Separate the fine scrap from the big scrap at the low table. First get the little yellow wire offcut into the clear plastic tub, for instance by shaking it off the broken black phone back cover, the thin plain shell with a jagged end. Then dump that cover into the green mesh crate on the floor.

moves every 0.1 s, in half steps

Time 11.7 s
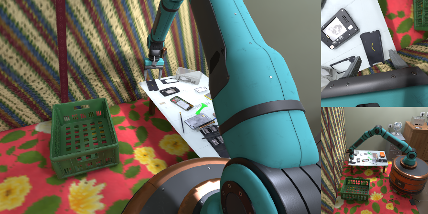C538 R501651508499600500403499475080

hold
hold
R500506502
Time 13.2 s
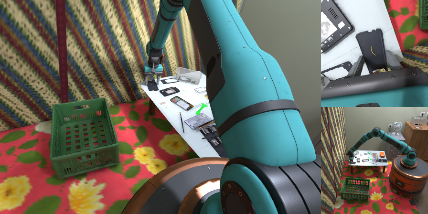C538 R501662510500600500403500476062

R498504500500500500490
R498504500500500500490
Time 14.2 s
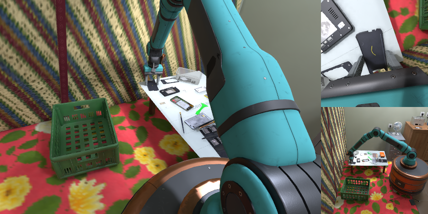C538 R501662509500600500403500476062

R500506502
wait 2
R500480502
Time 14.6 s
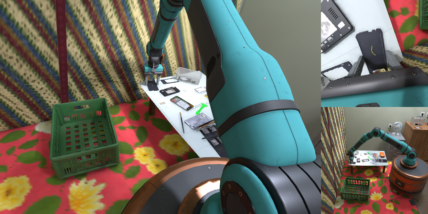C538 R501662510500600500403500476062

R500456502
R500424502
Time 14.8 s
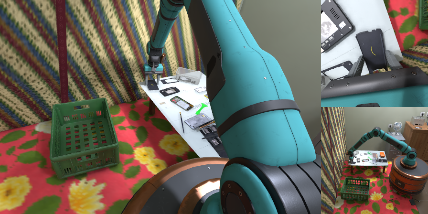C538 R501661510500600500403500476062

R500410500
R500416500
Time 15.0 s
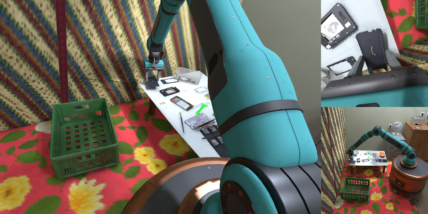C538 R502653510500600501403500476062

R500432498
R498458500
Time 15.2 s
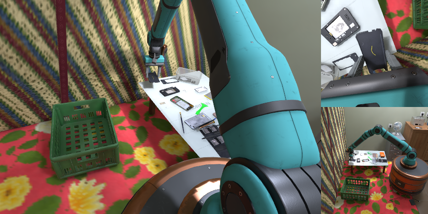C538 R502646510500600500403500476062

hold
hold
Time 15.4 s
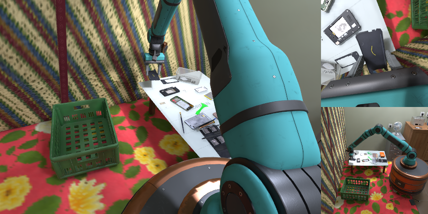C538 R502644510500600500403500476062

hold
hold
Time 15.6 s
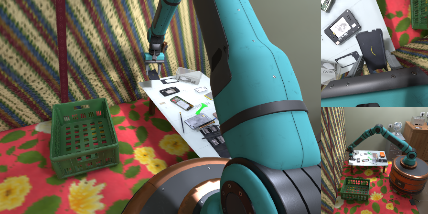C538 R501643510500600500403500476062

R524502507498494498500
R551502512496486498500
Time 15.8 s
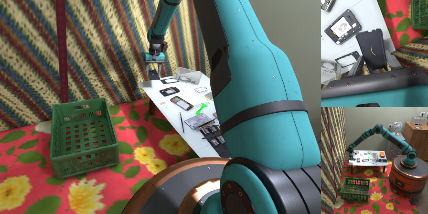C538 R503643510500600500403500475062

R589502522496476496500
R615502527494468496500
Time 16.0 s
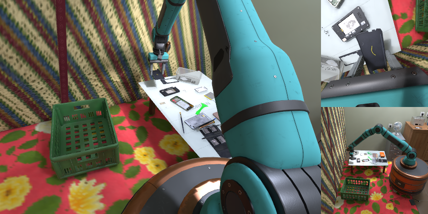C538 R510643512501600499405500468062

R631502532494462496500
R639500535492460494500
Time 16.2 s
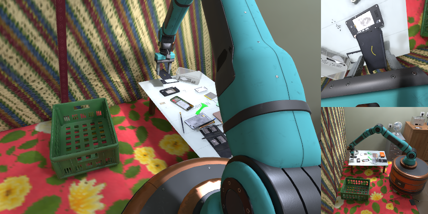C538 R520643514502600497409501458062

R643500535494460494500
R643500535494460494500
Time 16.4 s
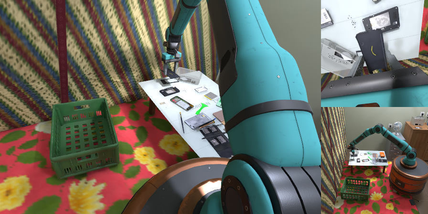C538 R531643517504600496414501449062

R645502535494460494500
R643502535492460494500
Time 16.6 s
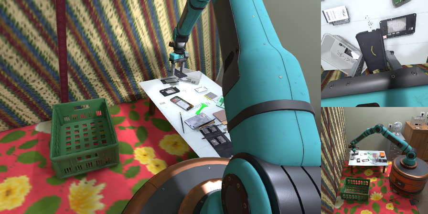C538 R540643519505600495419501442062

R643500535492460494500
R643500535492460494500
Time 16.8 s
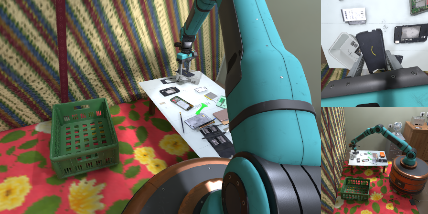C538 R554642523508599493428501431062

R639500535492460494500
R631502532494462494500
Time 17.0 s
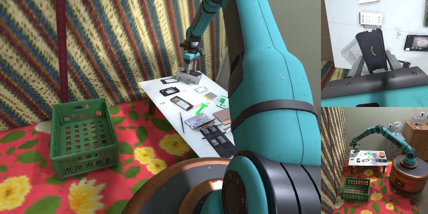C538 R565642525510599492436500423062

R609500527496468496500
R583502520496476496500
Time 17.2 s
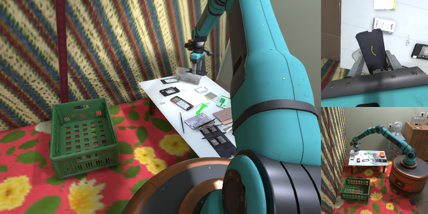C538 R574642527512599492443500418062

R549502512
hold
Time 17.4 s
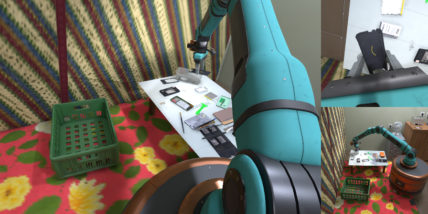C538 R578642528513599491446500416062

hold
hold
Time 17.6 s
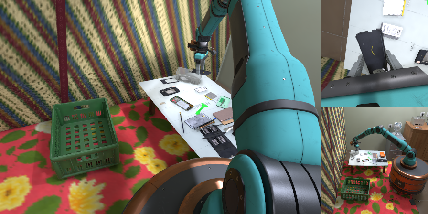C538 R578642529513599491446500416062

hold
hold
R498504502494500490500
